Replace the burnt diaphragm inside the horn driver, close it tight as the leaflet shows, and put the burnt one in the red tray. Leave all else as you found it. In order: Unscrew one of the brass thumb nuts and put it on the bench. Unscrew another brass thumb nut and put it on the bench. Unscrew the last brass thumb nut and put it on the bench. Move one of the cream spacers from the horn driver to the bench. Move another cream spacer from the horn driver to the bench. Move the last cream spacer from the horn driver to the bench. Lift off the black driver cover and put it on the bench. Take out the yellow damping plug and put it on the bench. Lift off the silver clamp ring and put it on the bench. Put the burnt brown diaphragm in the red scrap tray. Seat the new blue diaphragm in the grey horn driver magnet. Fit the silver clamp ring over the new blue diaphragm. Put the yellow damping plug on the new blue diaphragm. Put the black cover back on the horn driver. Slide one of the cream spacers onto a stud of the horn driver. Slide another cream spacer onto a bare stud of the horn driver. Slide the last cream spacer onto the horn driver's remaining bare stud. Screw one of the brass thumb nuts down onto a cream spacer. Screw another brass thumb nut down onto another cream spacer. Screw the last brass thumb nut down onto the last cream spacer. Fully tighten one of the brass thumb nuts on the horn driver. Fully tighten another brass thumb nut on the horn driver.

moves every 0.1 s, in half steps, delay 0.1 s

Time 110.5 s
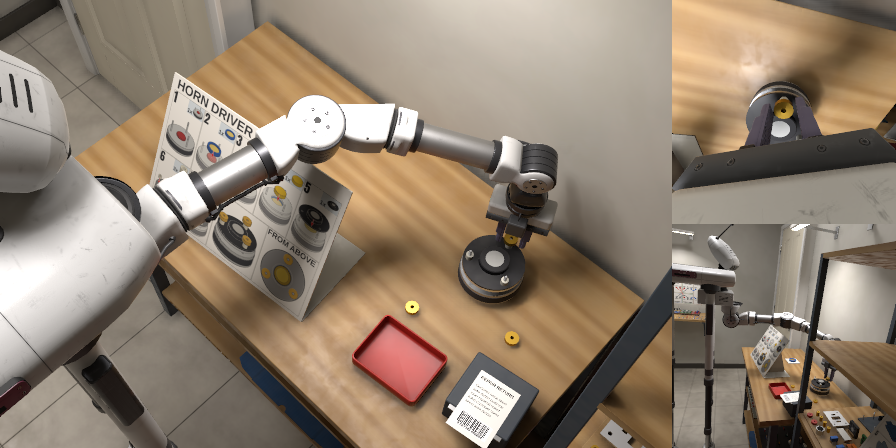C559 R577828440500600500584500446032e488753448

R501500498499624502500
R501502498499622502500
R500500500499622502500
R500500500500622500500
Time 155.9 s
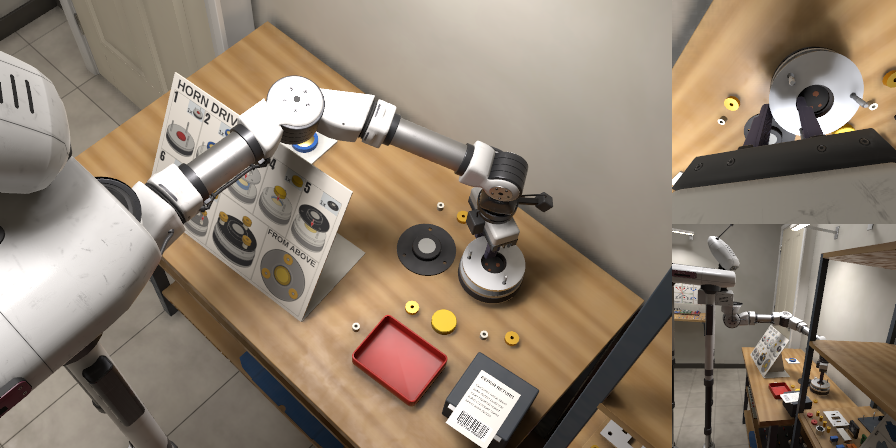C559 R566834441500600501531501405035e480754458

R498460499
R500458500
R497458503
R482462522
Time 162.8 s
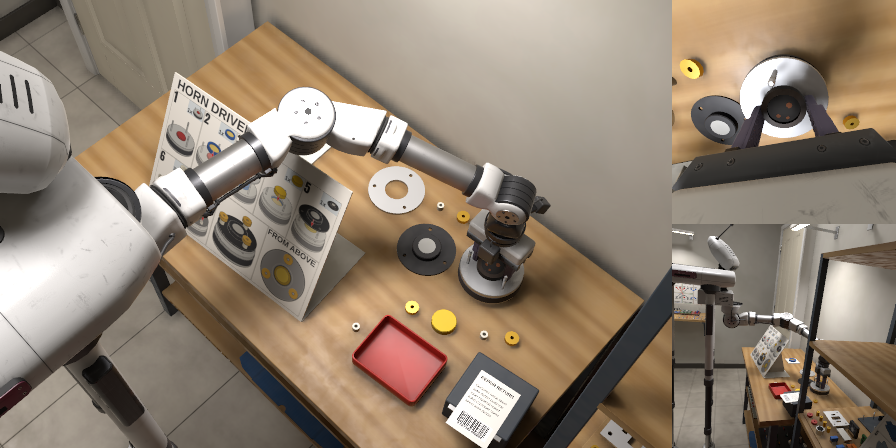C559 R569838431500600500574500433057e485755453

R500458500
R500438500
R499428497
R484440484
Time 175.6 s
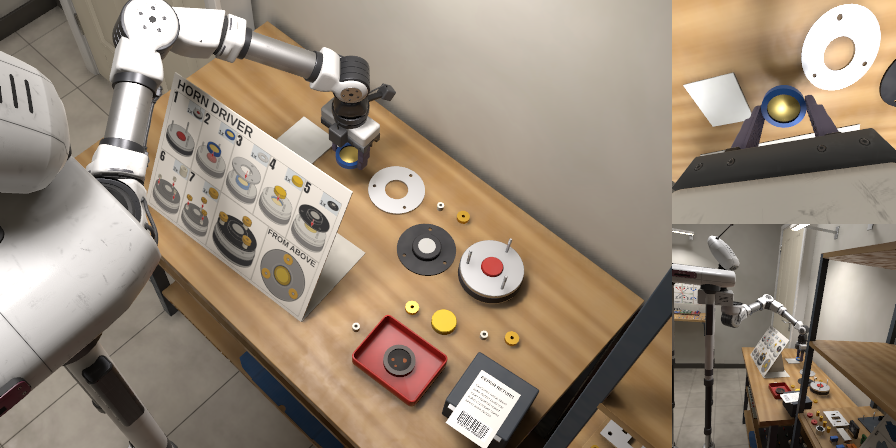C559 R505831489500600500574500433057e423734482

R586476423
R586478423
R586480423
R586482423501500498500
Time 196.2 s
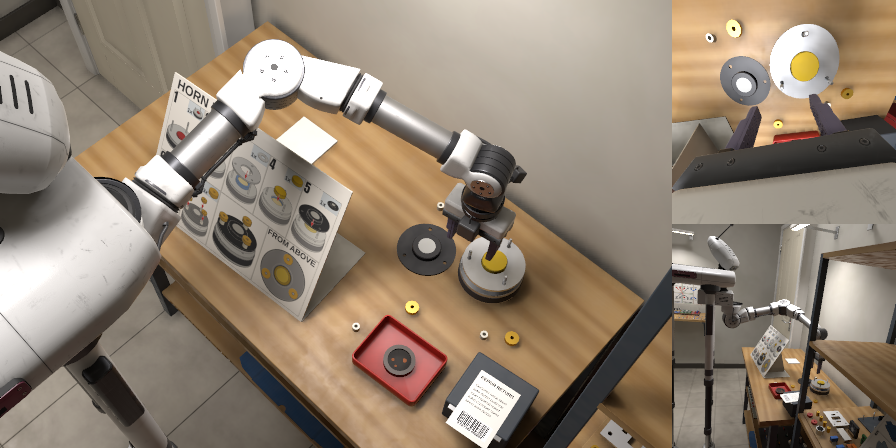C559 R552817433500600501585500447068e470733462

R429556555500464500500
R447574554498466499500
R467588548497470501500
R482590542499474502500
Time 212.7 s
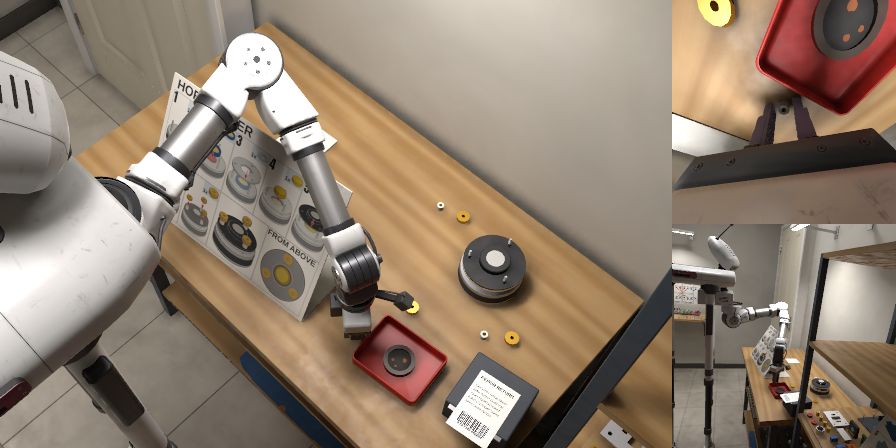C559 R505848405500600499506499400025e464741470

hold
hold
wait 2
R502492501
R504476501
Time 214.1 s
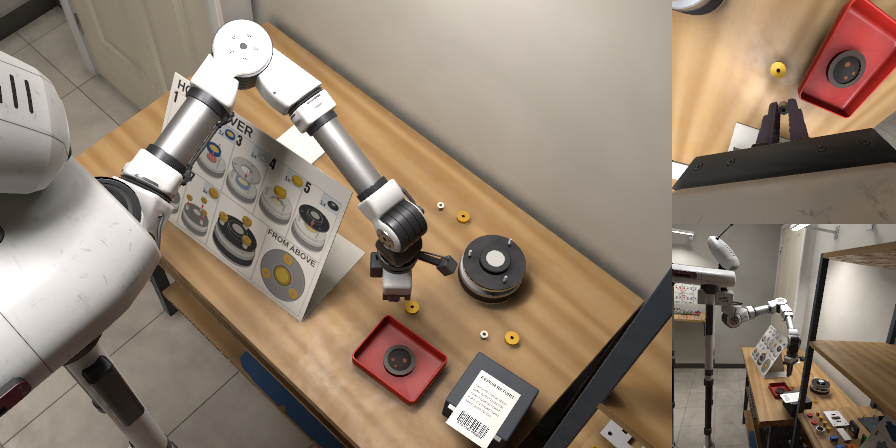C559 R527829417500600500495500400013e463734468

R590470546501514498500
R591474549501514498500
R589482548500514500500
R588490548500512500500
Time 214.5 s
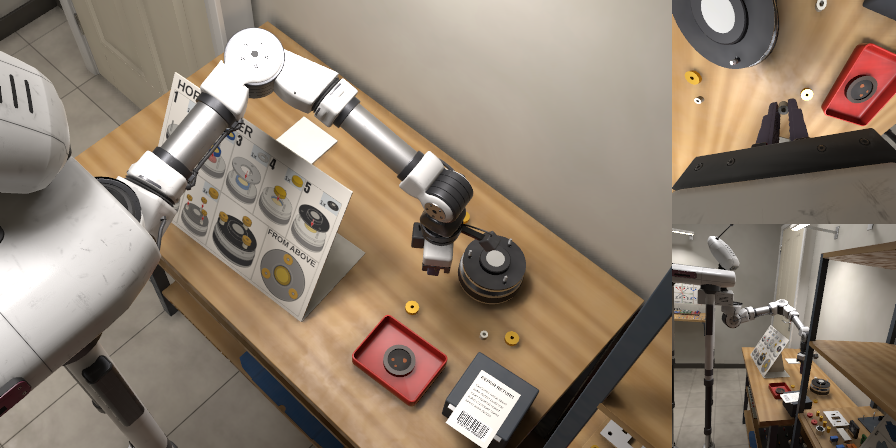C559 R545823427500600499485499401013e469738465

R574504539500508500500
R550516527503506499500
R525520514
hold
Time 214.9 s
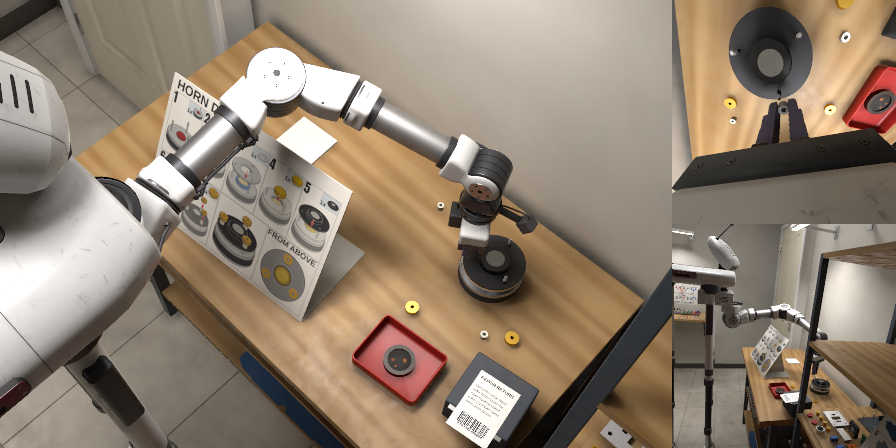C559 R557824433499600499479499402013e474743462

R502504501
hold
hold
hold
hold
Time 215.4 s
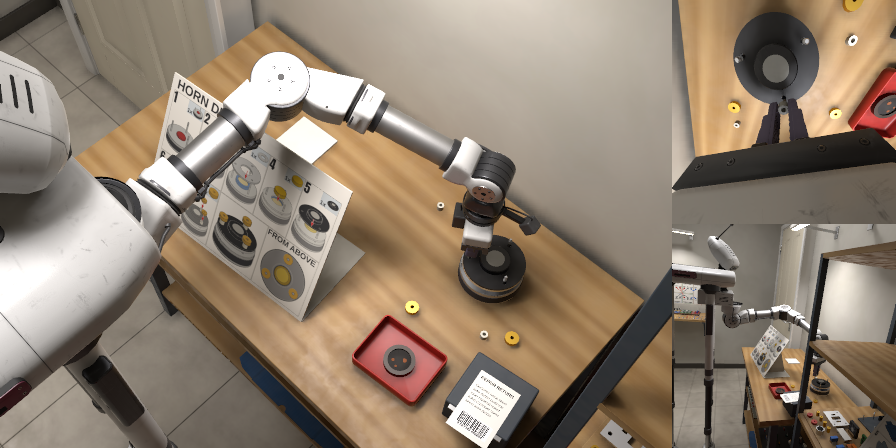C559 R558825434500600500479500402013e475744461

R500504500
R500508500
R500510500
R500510500
R500512500
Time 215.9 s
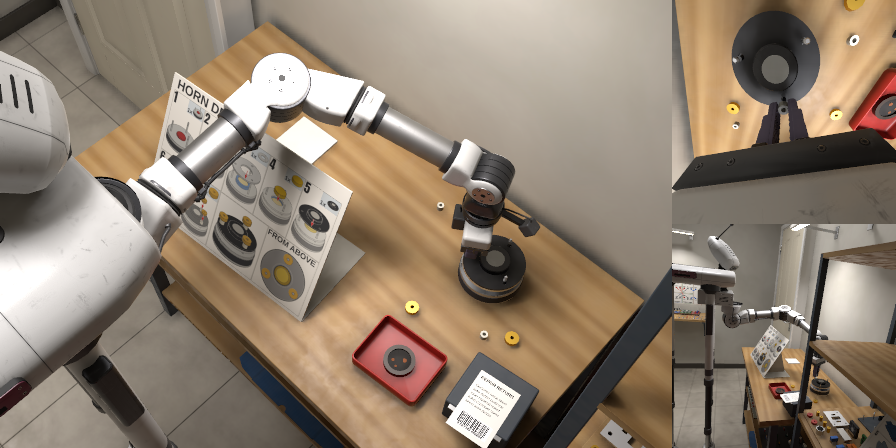C559 R558827434500600500479500402013e475744461

R500516500
R500502500
R500500500
hold
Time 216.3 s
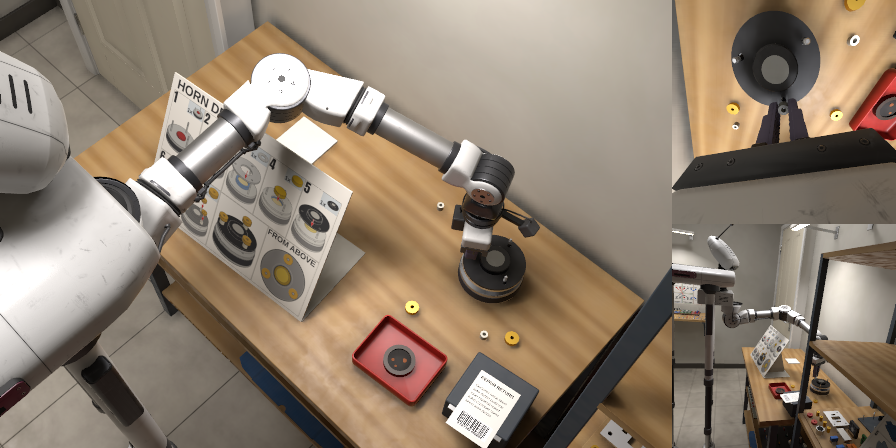C559 R558827434500600500479500402013e476744461

hold
hold
hold
hold
R500502500
R499504502
R499506502
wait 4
R499504502
R502504501
R500504500
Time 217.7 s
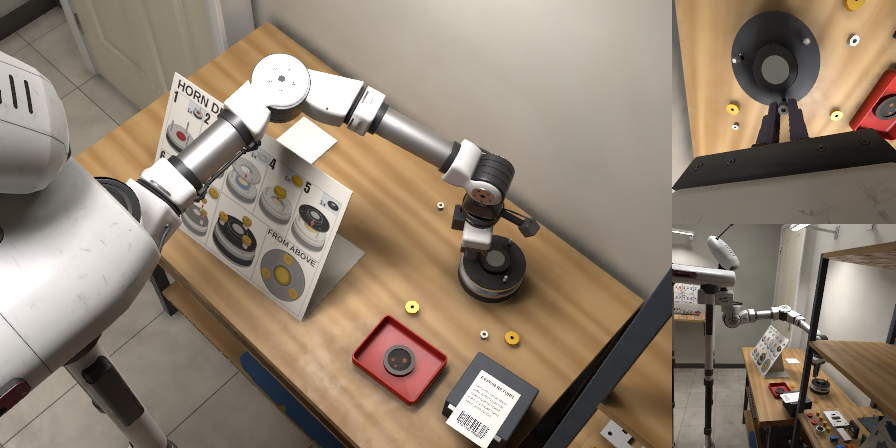C559 R558827434500600500479500402013e475745461

R498506499
R496506501
hold
R497504503
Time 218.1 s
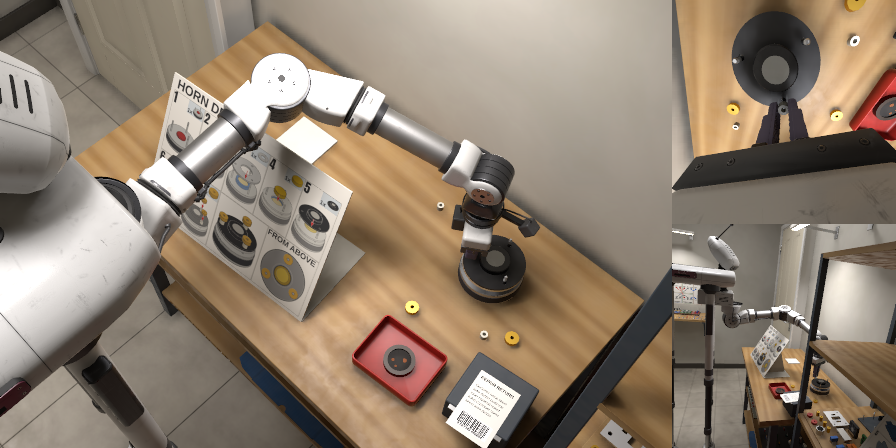C559 R558827434501600500479500402013e475744462

hold
R499506504
R501506503
R503506503
R503504503
R504504501
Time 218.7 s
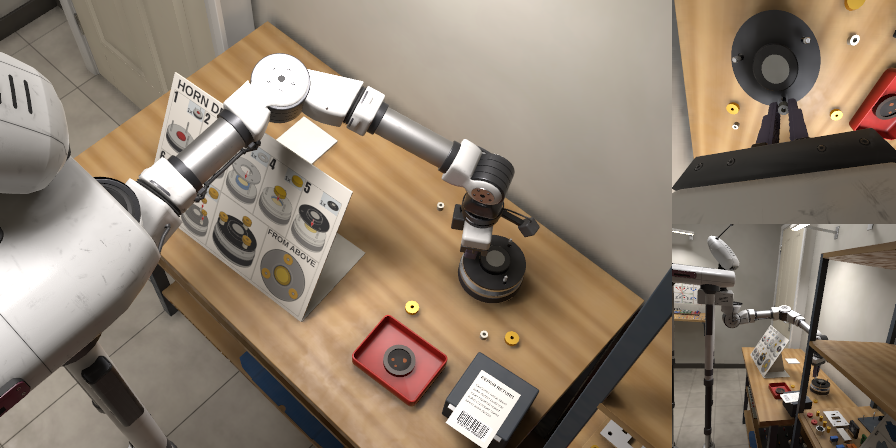C559 R558827434500600500479500402013e475745461

R504506499
R505506497
R501504496
R499504496
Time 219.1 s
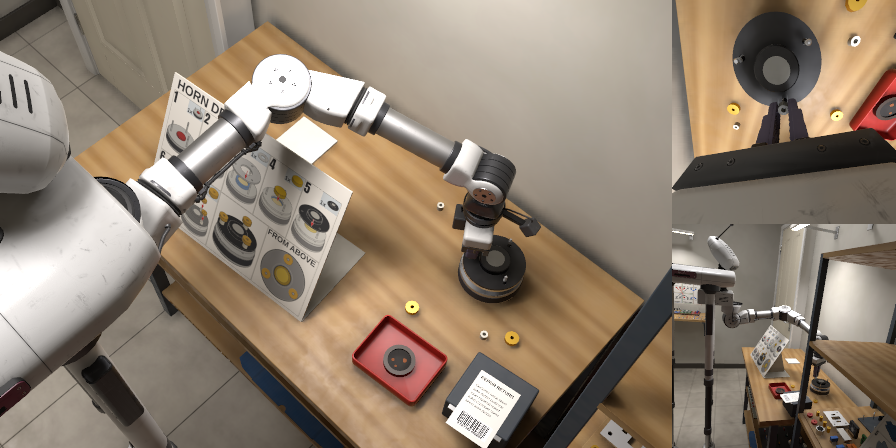C559 R559827434500600500479500402013e476745461

R496506492
hold
R495504496
R494504498
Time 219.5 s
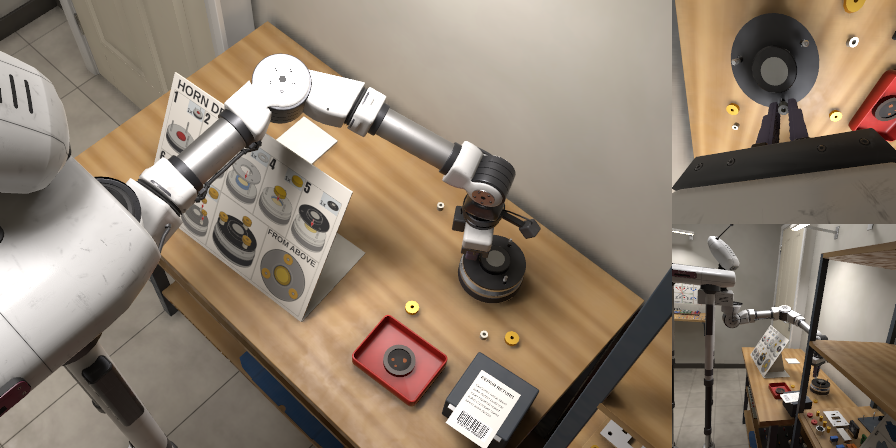C559 R559827433501600500479500402013e476744461

R494504500
R495506503
R496506505
R496506507
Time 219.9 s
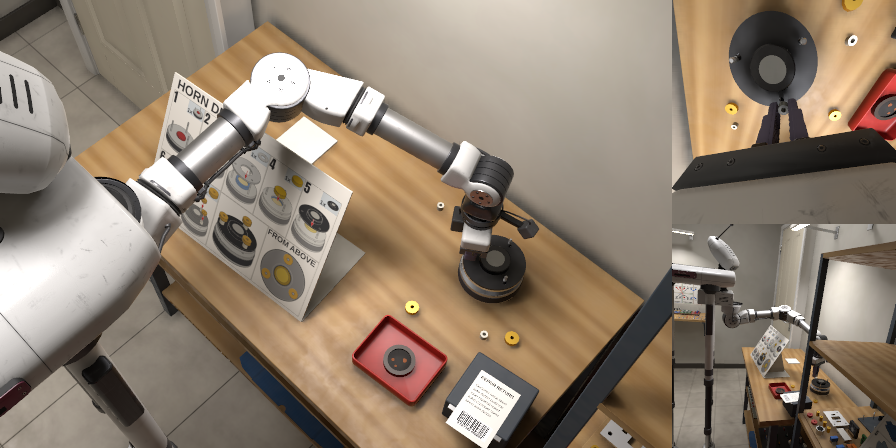C559 R558827433501600500479500402013e475744462

R497506510
R499506510
hold
R499502502
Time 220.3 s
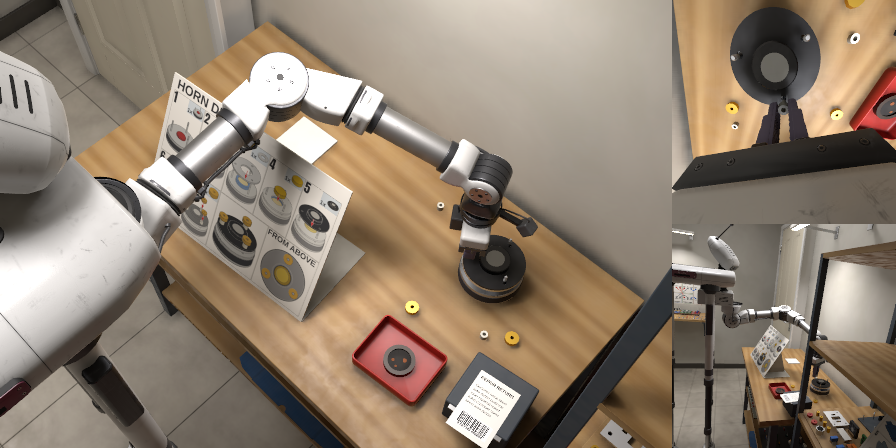C559 R558827434500600499479499402013e475745462

R500502500500500500500
hold
R500504500
R500504500
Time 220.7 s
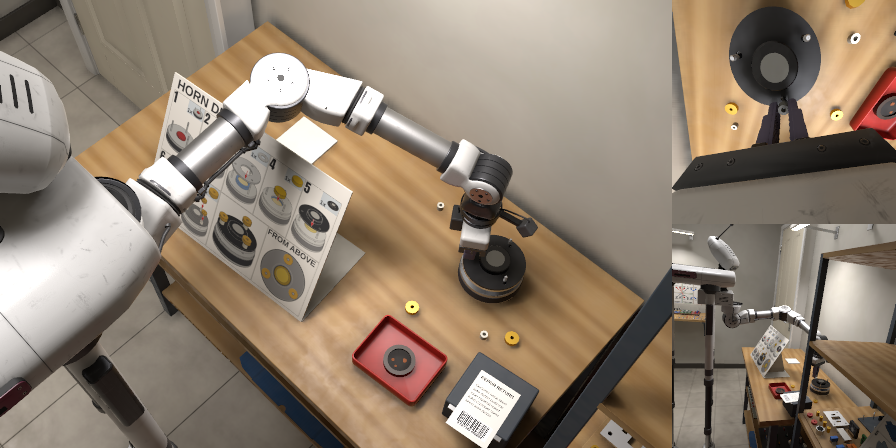C559 R558828434500600499479499402013e475745462

R500506500
R500506500
R500506500498500499500
R500504500
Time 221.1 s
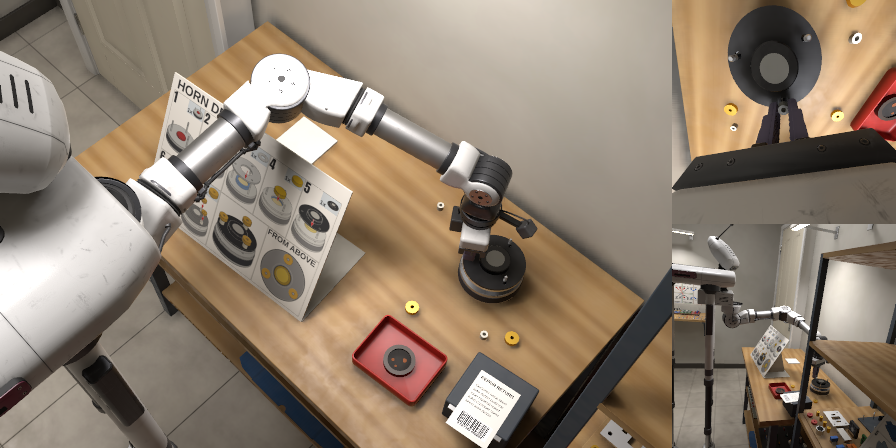C559 R558829434500600499479499402013e475745462

R500504500
R500506500
R500506500
R500506500
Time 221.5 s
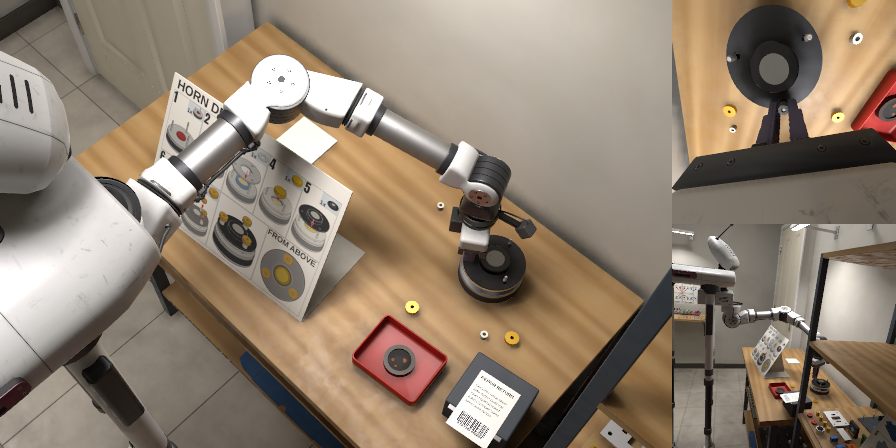C559 R558830434500600498479499402013e475746462

R500504500
R500504500
R500504500
R500506500
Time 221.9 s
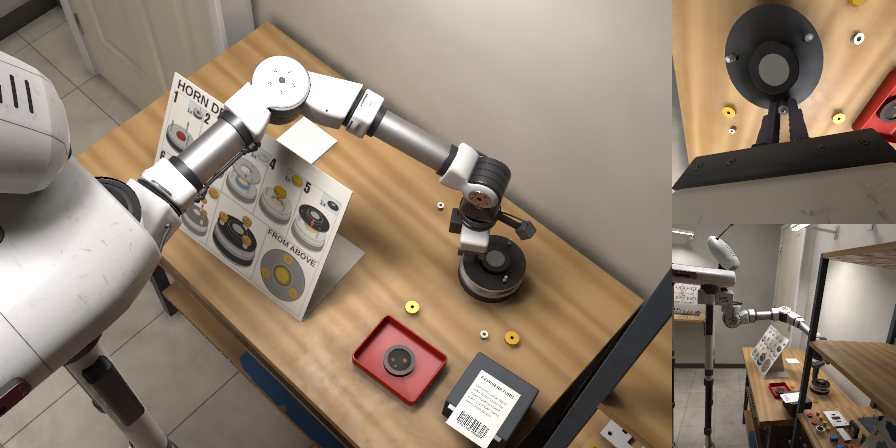C559 R558831434500600498479499402013e475747462

R500506500
R500506500
R500504500
R500504500
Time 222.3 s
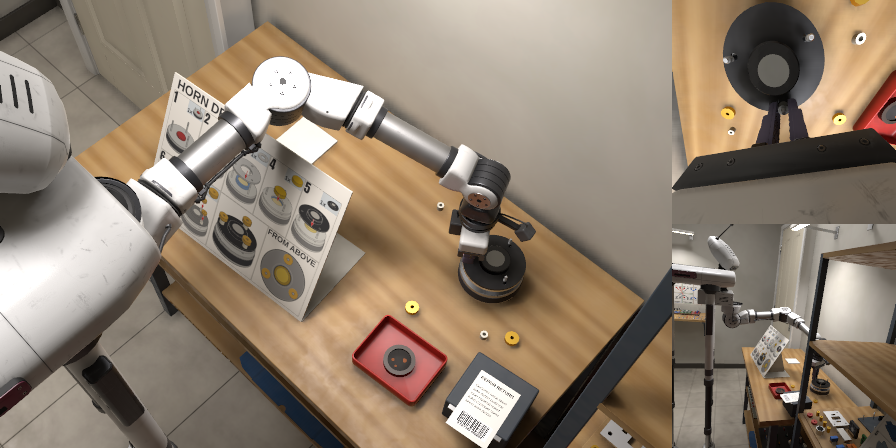C559 R558832434500600498479499402013e475747462

R500504500
R500506500
R500506500
R500506500
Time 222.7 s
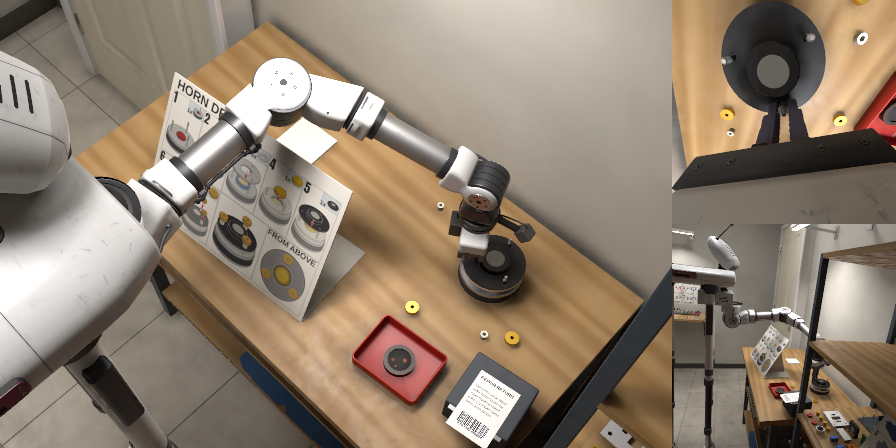C559 R558833434501600499479499402013e475748462

R500506500
hold
R500508500
hold
R500506500
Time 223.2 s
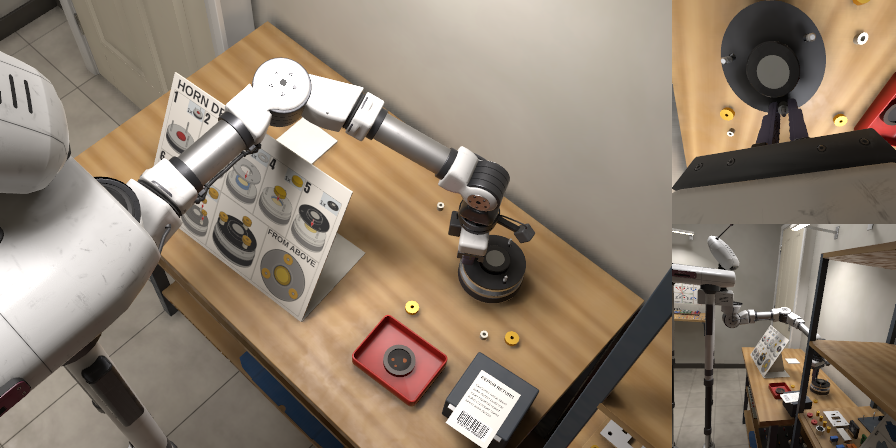C559 R558833434501600499479499402013e475748462

R500504500
hold
R500502500
hold
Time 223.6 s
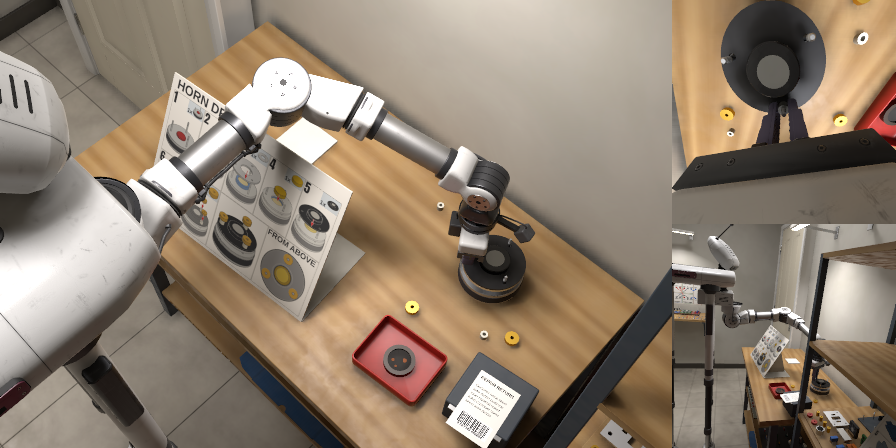C559 R558833434501600499479499402013e475748462

hold
hold
hold
R500502500500500500512
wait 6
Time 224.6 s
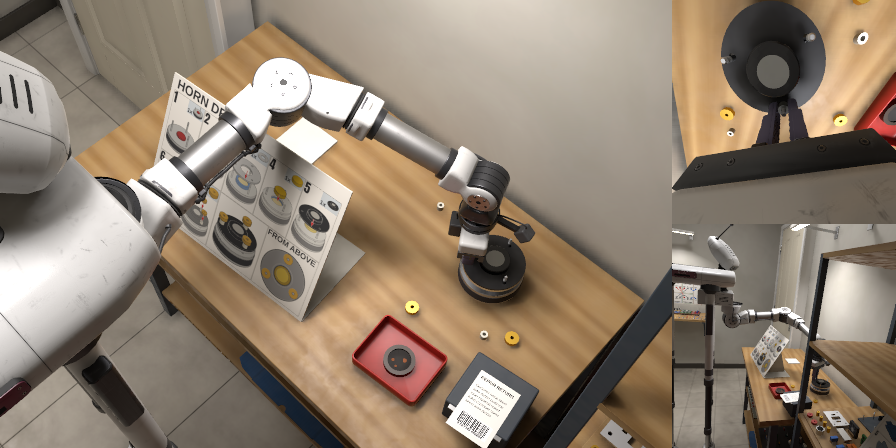C559 R558833434501600499479499402018e475748462

hold
R502498501
R501482503502500501500
R501466503
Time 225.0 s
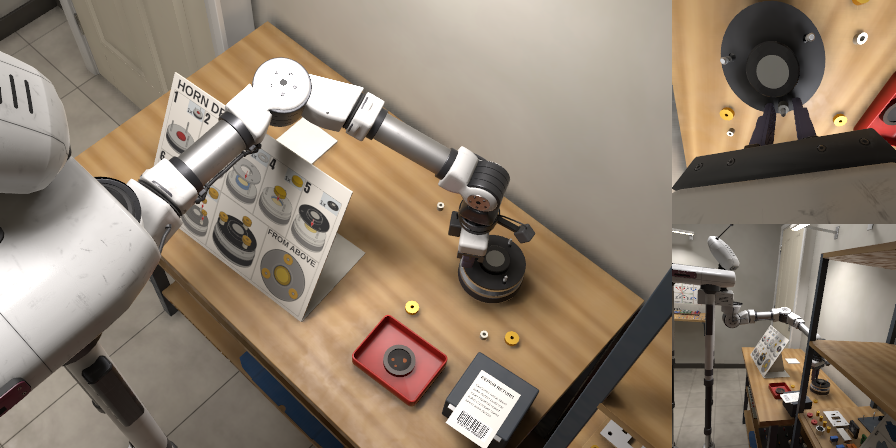C559 R558832434500600499479499402025e475747462

R499456504502498501500
R496460513502496501500
R489474539500490500500
R483492566500480500500
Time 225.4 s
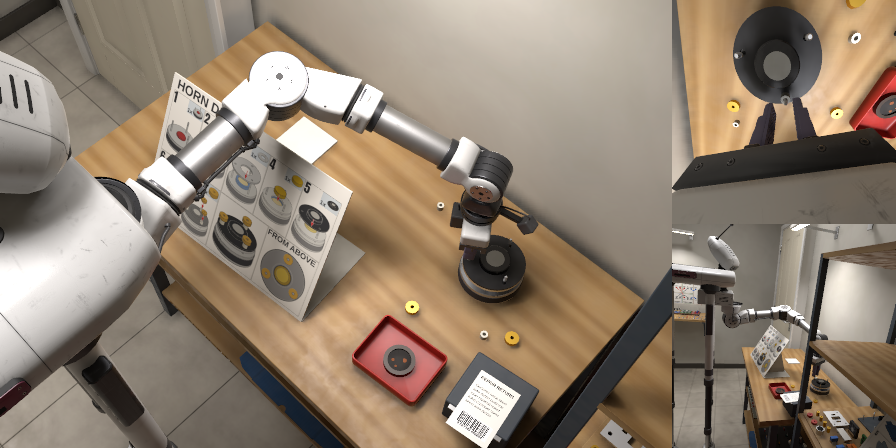C559 R557825435500600500480500402025e474743462

R480510588500470500500
R477522596500466500500
R477536598500462500500
R477546596500462500500
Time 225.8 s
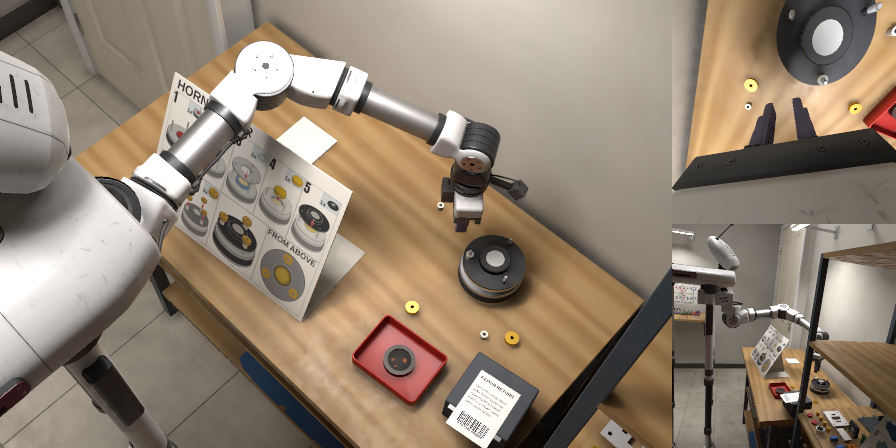C559 R554826451500600500498500400025e468744467

R480556586500464500500
R483562570500468500500
R487558546502474501500
R494544523503484499500
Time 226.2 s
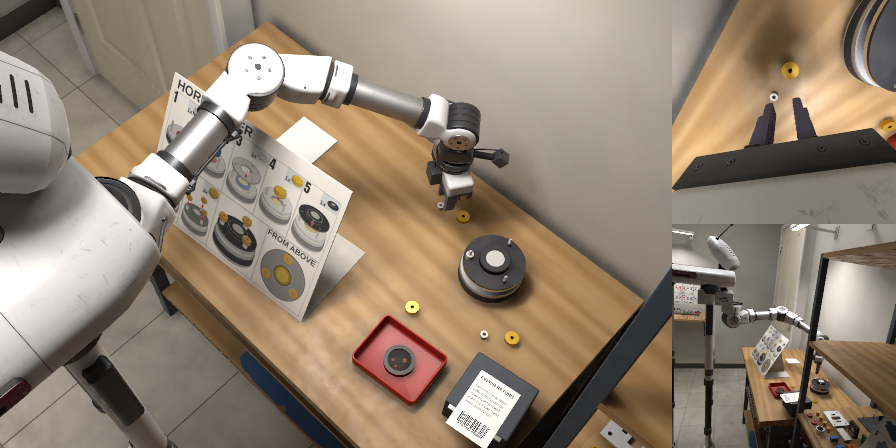C559 R549837468500600500523500403025e464750471

R499522508501492498500
R499508502
R500500500500500500500
R501500498
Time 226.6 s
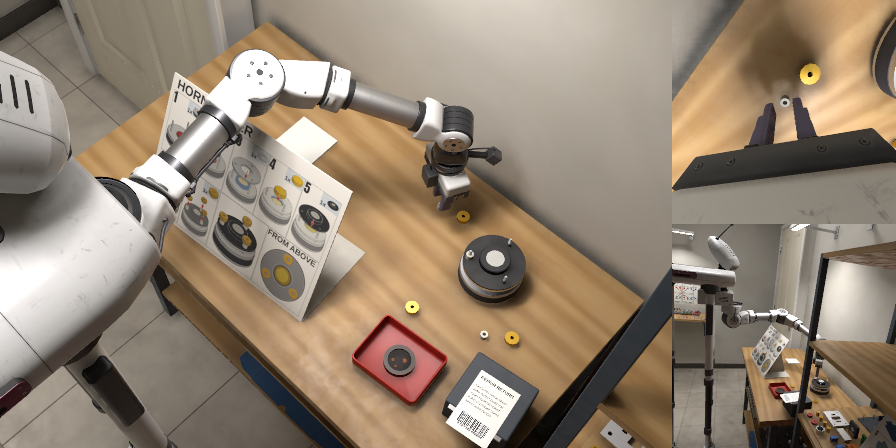C559 R549843471500600500531500405025e464753472

hold
R501508498
R499522497
R499530497
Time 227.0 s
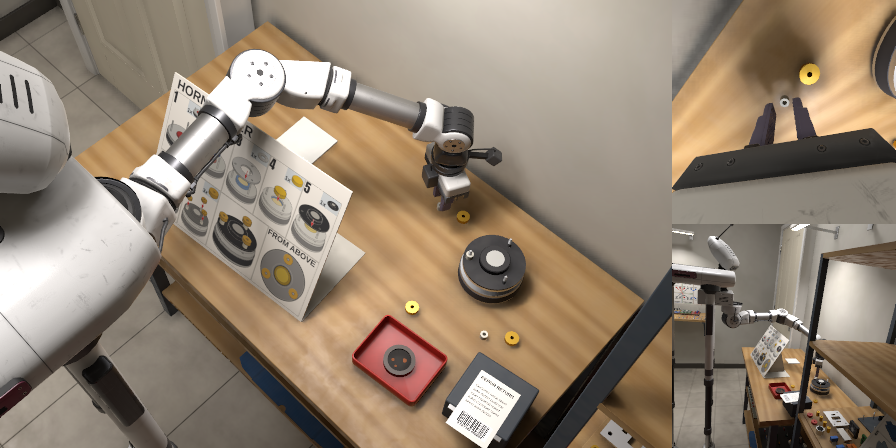C559 R549844471500600500531500405025e464754472

R498528499
R500518500
hold
hold
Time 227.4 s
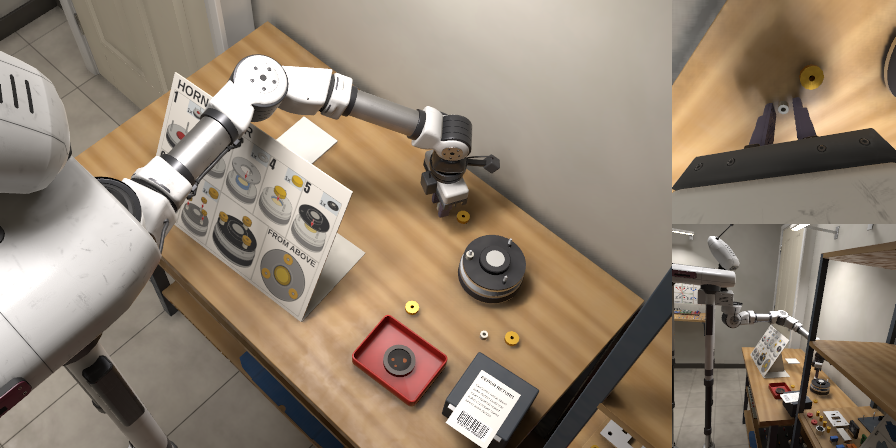C559 R549848471500600500531500405025e465756472

R499500502500500500484
hold
hold
hold
hold
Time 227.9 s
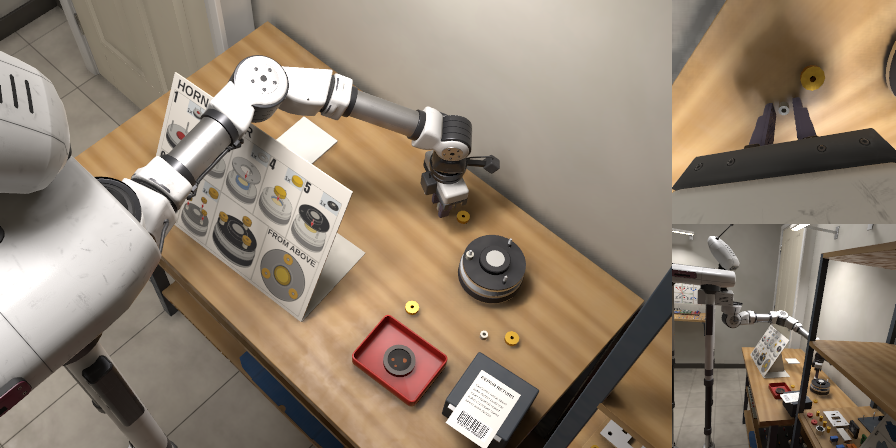C559 R549848471500600500531500405013e465757472

hold
hold
R501488498
R504470495500498500500
R517448480500490500500
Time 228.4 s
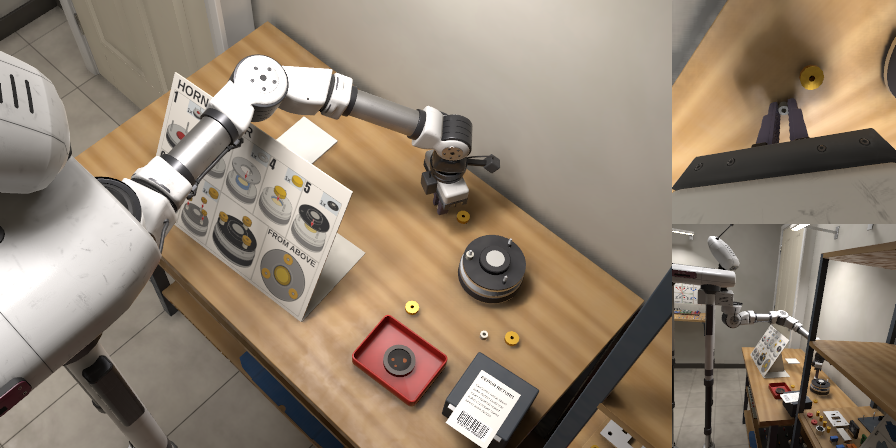C559 R549846471500600500531500405012e464755472

R536434461500482500500
R552428443500474500500
R562432434500468500500
R565440429500464500500
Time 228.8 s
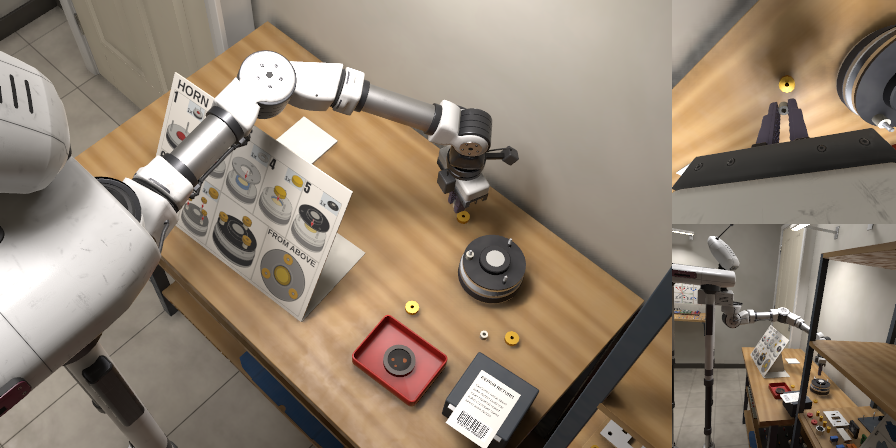C559 R556834463500600500544500410012e469750468

R569448426501462498500
R571458424501464498500
R571468424501466498500
R558488437500472500500
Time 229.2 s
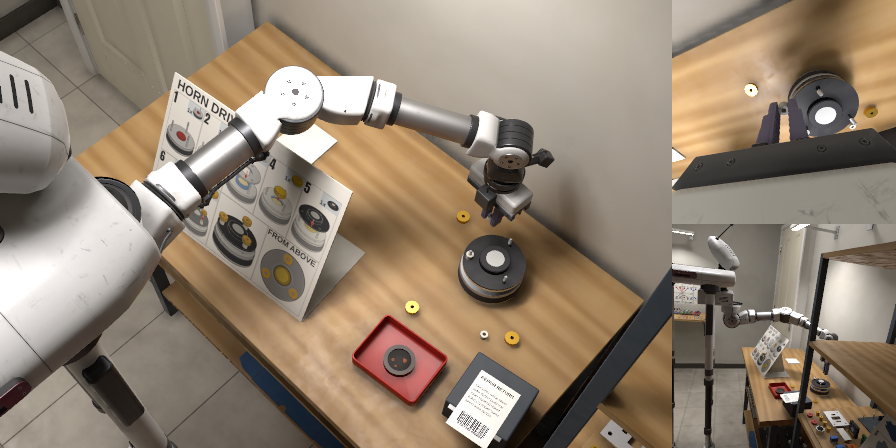C559 R572823446500600500567500426012e484747453

R539510458500480500500
R519516481500490500500
R508510494501496498500
hold
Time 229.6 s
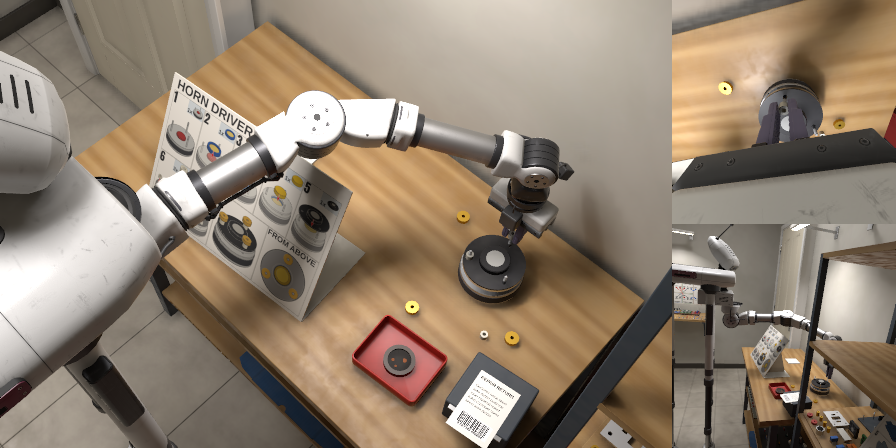C559 R577825440500600500574500433012e489750447

hold
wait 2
R501502498
R501504498
R500508500
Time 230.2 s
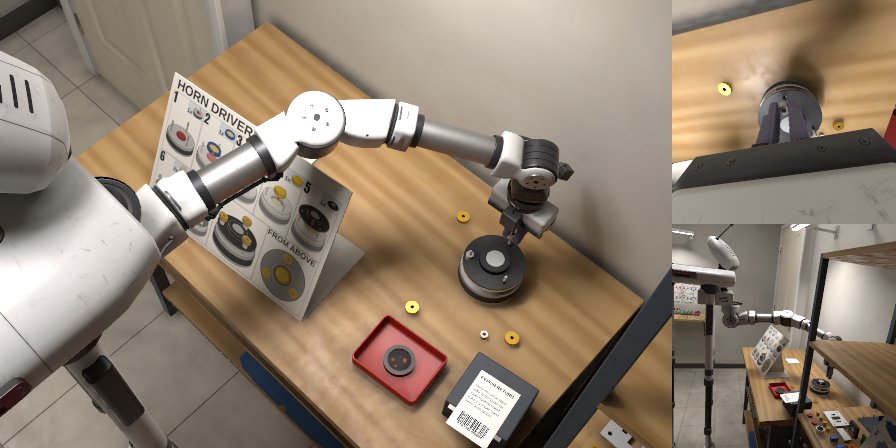C559 R577826440500600500574500433012e489750447

R500510500
R500512500
R500512500
R500516500
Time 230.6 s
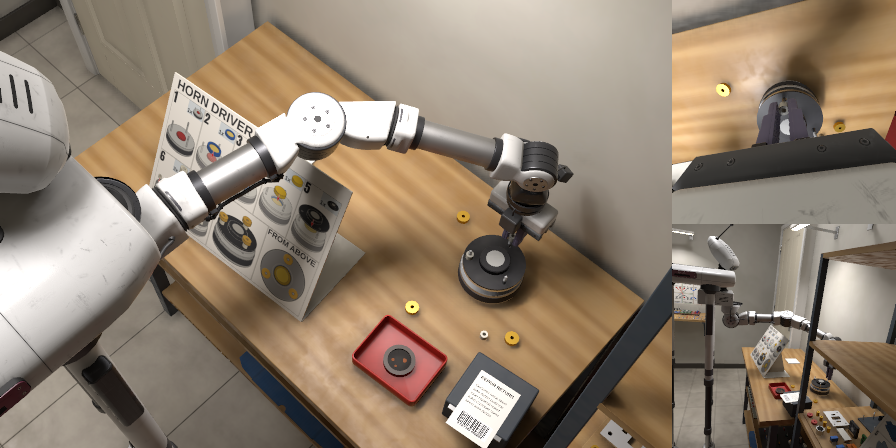C559 R577827440500600500574500433012e489751447

R500502500
hold
hold
hold
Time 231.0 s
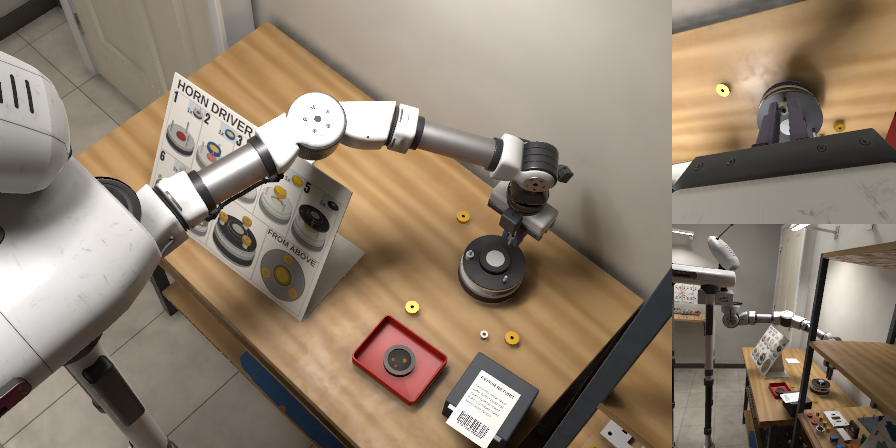C559 R577827440500600500574500433012e489750447

hold
hold
hold
hold
R500504500
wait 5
R501506498
R498504499
R497504501
R499506502
R501504503
R503504503
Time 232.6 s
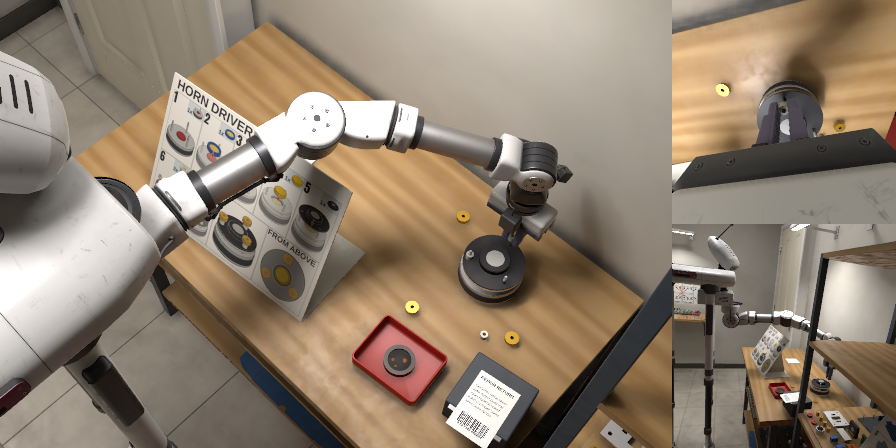C559 R577827440500600500574500433012e489751447

hold
R504506501
R503506499
R501504496
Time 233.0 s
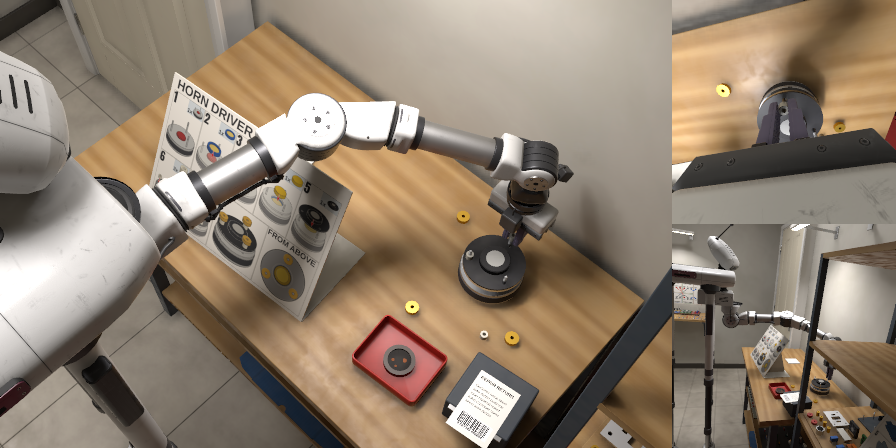C559 R578827440500600500574500433012e489751447

hold
R500506494
R497504495
hold
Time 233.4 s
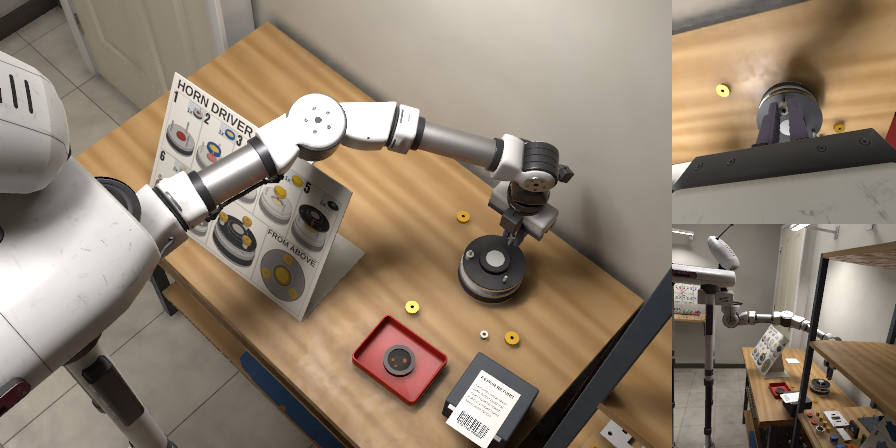C559 R578827440500600501574500433012e489751447

R497504497
R496506501
R495504503
R496504505
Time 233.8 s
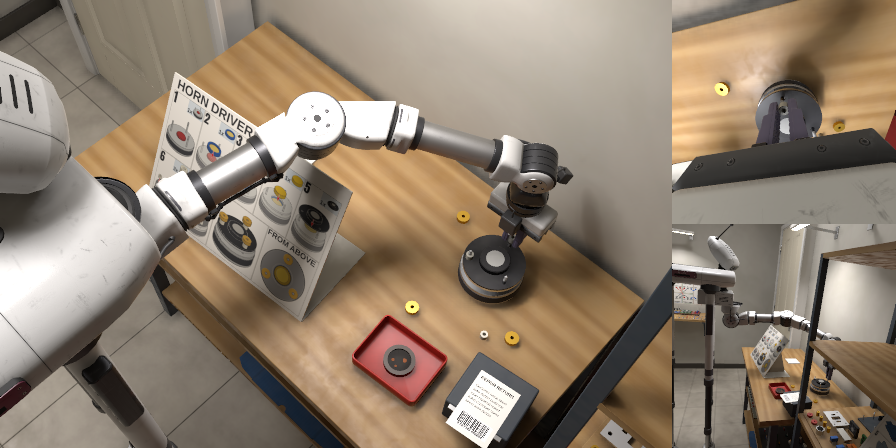C559 R577827439501600500574500433012e489750448

R498504506
R501504504
hold
R500502500
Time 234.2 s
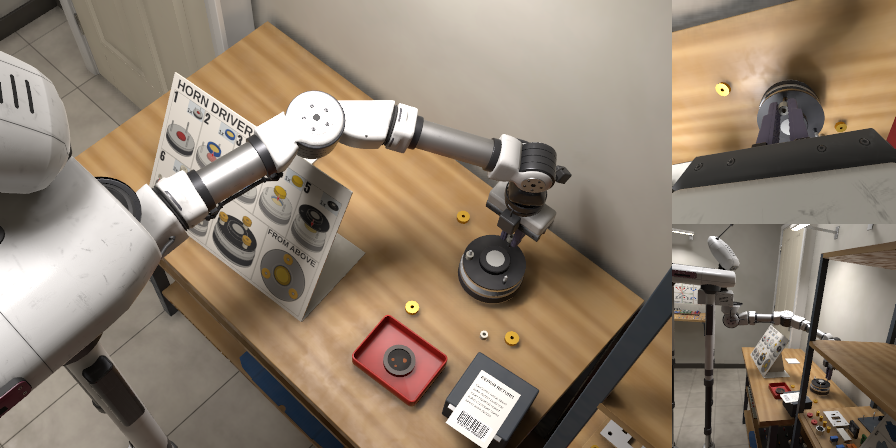C559 R577827440500600500574500433012e489751448

R500504500
R500506500
R500506500
hold
